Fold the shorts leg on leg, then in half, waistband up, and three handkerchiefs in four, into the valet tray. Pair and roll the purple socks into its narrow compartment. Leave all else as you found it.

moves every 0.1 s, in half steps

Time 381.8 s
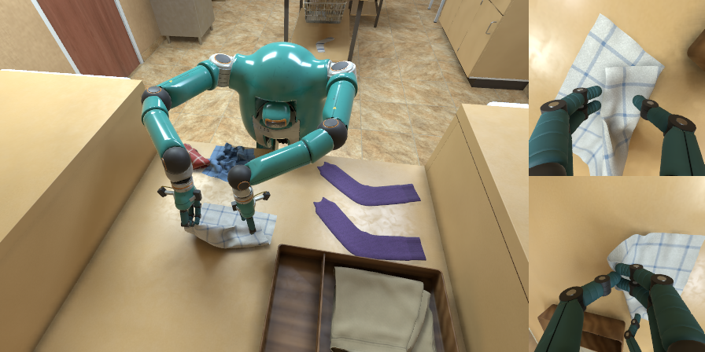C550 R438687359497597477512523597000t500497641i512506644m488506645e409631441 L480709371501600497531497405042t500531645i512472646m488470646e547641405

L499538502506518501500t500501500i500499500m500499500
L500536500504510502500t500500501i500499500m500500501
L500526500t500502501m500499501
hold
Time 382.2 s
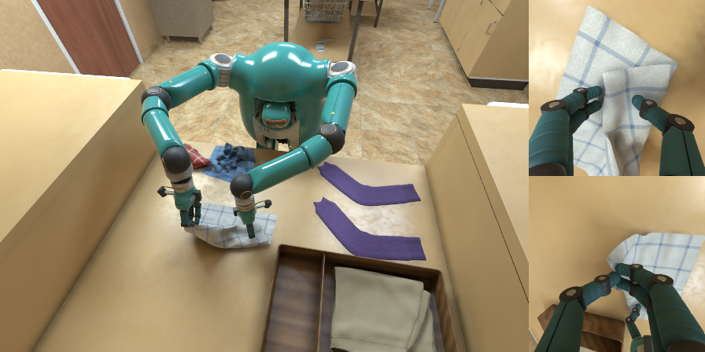C550 R438687359497597477512523597000t500497641i512506644m488506645e409630441 L480716371500600500522500403042t500530646i512472646m488471647e546646405

L500502500500500500500
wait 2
Lt500499500m500502500
Lt500495499i500503500m500505499
L500500500502500501500t500496500
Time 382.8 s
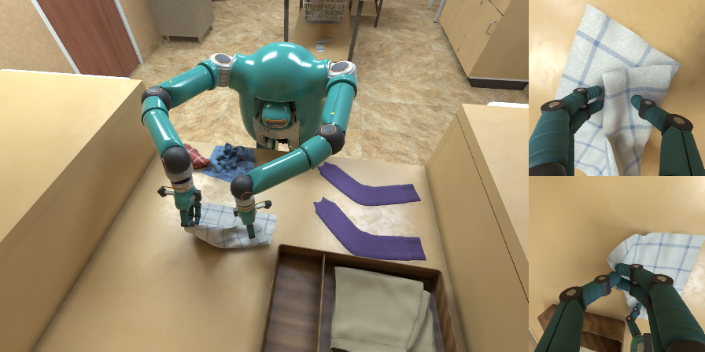C550 R438687359497597477512523597000t500497641i512506644m488506645e409630441 L480716371500600500522500403037t500528645i512472646m488474647e546646405

Lt500495500i500505500m500506500
Lt500496500i500505500
Lt500495500i500505500m500504500
L500502500t500495500i500505500m500504500
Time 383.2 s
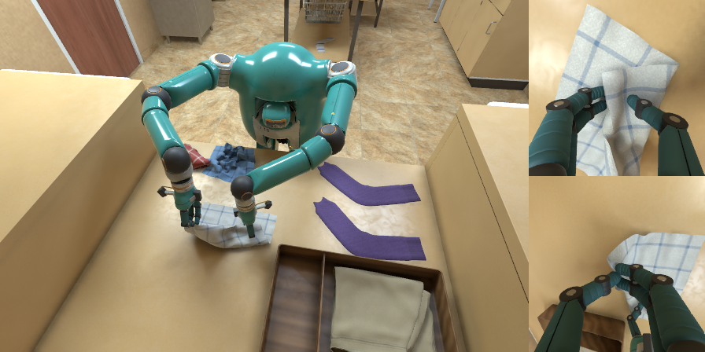C550 R438687359497597477512523597000t500497641i512506644m488506645e409630441 L480716371499600501522501403026t500522645i512478646m488479647e546646405

L500502500503500499500t500495500i500505500m500505500
Lt500496500i500505500m500505500
Lt500495500i500505500m500505500
Li500505500m500504500
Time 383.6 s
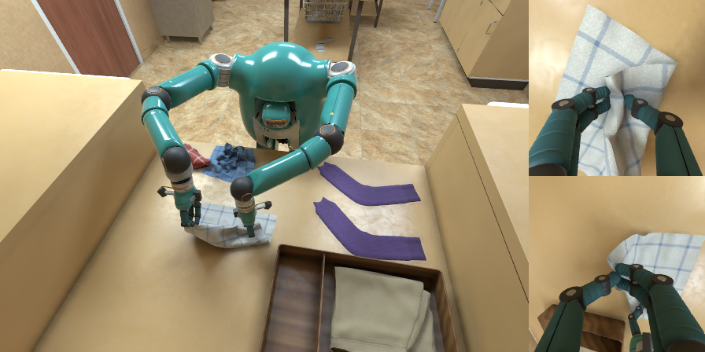C550 R438687359497597477512523597000t500497641i512506644m488506645e409630441 L480716371500600502522502403015t500517645i512483647m488485647e545646406

L500500500502500501500t500496499i500503499m500504499
Lt500487495i500510496m500511496
L500502500t500479490i500516493m500516493
Lt500480490i500516493m500516493
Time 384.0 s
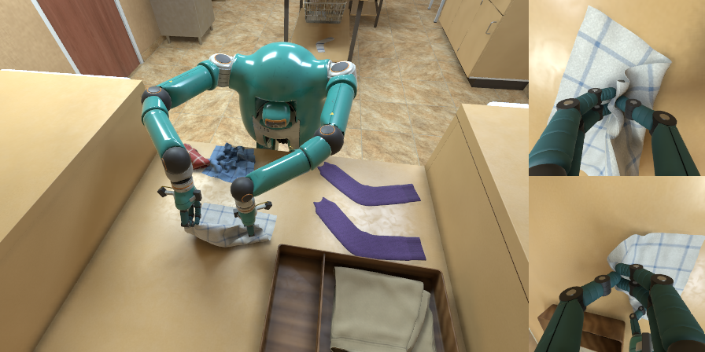C550 R438687359497597477512523597000t500497641i512506644m488506645e409630441 L480716371499600503522503403000t500506642i512492643m488493644e545647406

L500502500502500501500i500512496
Lm500512495
hold
Lt500486493i500511495
Lm500512495
hold
Lt500485492i500512495
hold
Lm500513494
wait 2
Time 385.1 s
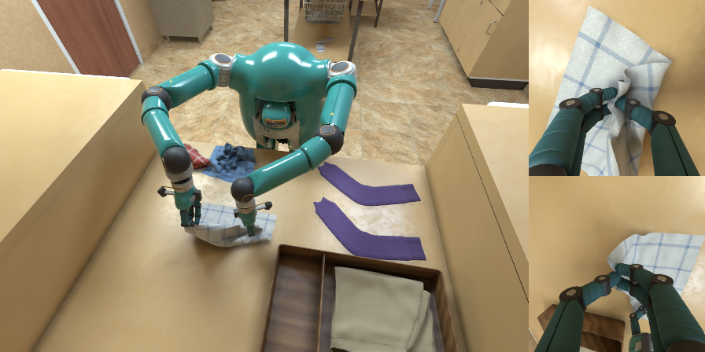C550 R438687359497597477512523597000t500497641i512506644m488506645e409631441 L480716371499600504522504403000t500506642i512493644m488494644e545647406

R497500501 L502488496496504500500
R497498501500502500500 L504474496493508501500
R496496503500504500500 L505466494491510500500
R496496503502504501500 L506464492491510500500
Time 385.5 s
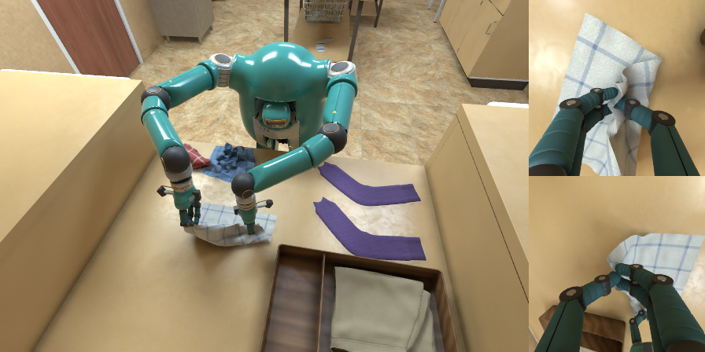C550 R437687360496597477513523596000t500497641i512506644m488506645e408630441 L481712370499600499518500402000t500505642i512493644m488494644e548644405

R495498502 L506464492491512500500
R496498503502502501500 L507464490489512499500
R496496504500504500500 L508462488491512500500
R496496504500504500500 L510458485494512499500
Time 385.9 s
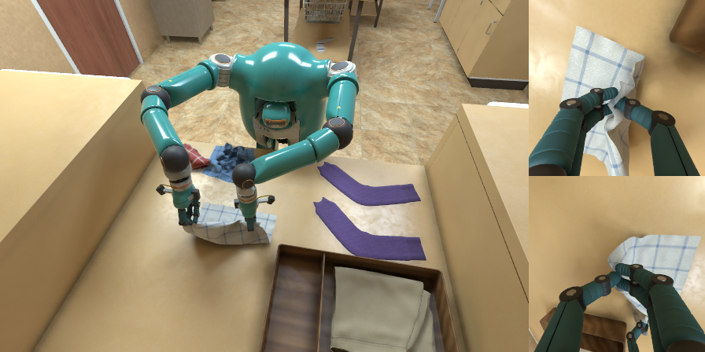C550 R436686360495597478515522596000t500497641i512506644m488506645e408630441 L483704368499600492509492401000t500505642i512494644m488494644e551638404

R496496504 L513454484496514500500
R496494507501502498500 L514454485496514500500
R496494507 L518452482496514500500
R496494507503502499500 L516452481494514499500
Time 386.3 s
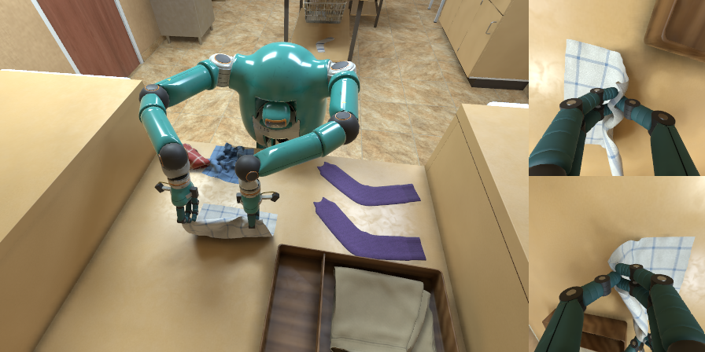C550 R435685362496598478517522596000t500497641i512506644m488506645e407629442 L486694364498599489499489401000t500505642i512494644m488494644e554633404

R496496507502504501500 L514456480495512497500
R497496505500504500500 L513462480495512497500
R496496504 L511468479496514500500
R496496503501502498500 L509476478496514500500t500485492
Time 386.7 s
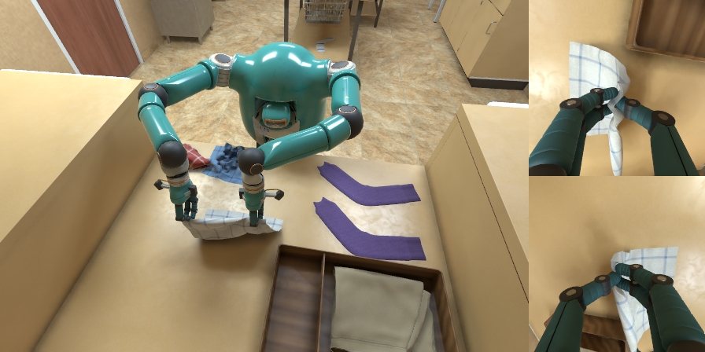C550 R435684363495598479519522596000t500497641i512506644m488505645e406629443 L488686360497599485489485402000t500505642i512494644m488494644e556629404

L506486479496512500500
R497502501 L502496479494510499500
R496506498 L498508477494506499500i500512494
R496510498 L497520476496504500500
